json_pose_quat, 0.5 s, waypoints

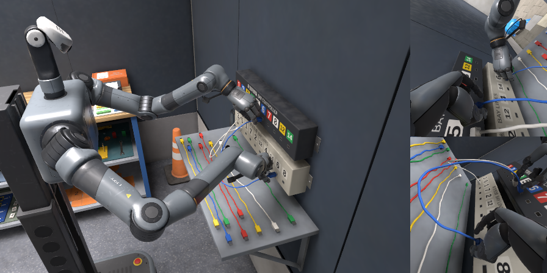R 712 -186 118, 51 0 -86, 32 93 19, 13, tips 16 25 123, 25 67 125, 6 44 74, -13 40 66. L 712 -35 279, 50 0 -87, -33 93 -19, 12, tips 17 -27 123, 25 -66 125, 6 -44 74, -13 -40 66. Base. Camera 275 -961 870, 21 81 -55, 96 -28 -4
{"right": {"position": [0.712, -0.186, 0.118], "rotation": [0.258, 0.184, 0.947, 0.050], "gripper": 0.013, "thumb": [0.016, 0.025, 0.123], "index": [0.025, 0.067, 0.125], "middle": [0.006, 0.044, 0.074], "ring": [-0.013, 0.040, 0.066]}, "left": {"position": [0.712, -0.035, 0.279], "rotation": [0.254, -0.186, 0.948, -0.050], "gripper": 0.012, "thumb": [0.017, -0.027, 0.123], "index": [0.025, -0.066, 0.125], "middle": [0.006, -0.044, 0.074], "ring": [-0.013, -0.040, 0.066]}, "base": [0.000, 0.000, 0.000]}

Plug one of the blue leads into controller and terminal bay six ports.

{"right": {"position": [0.711, -0.185, 0.119], "gripper": 0.002, "thumb": [0.017, 0.034, 0.123], "index": [0.025, 0.059, 0.125]}, "left": {"position": [0.712, -0.035, 0.280], "gripper": 0.002, "thumb": [0.017, -0.033, 0.123], "index": [0.025, -0.059, 0.125], "middle": [0.006, -0.043, 0.075], "ring": [-0.013, -0.040, 0.067]}}
